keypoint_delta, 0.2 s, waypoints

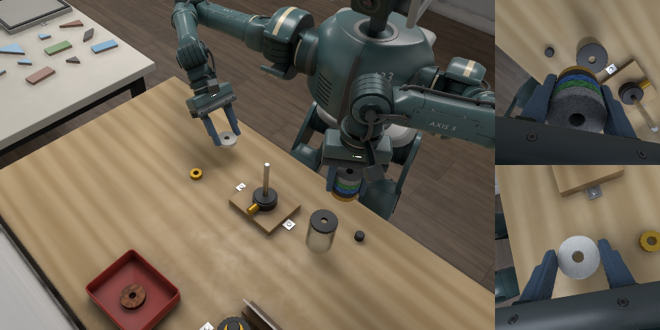R -47 750 774, 38 80 -47, -78 1 -63, 49. L 189 628 514, 0 100 0, -99 0 16, 49. Base. Camera 1639, 1 74 67, 100 -1 0

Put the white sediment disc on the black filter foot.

R512454480495501495503501503 L500500500506499499494499501 B500500500
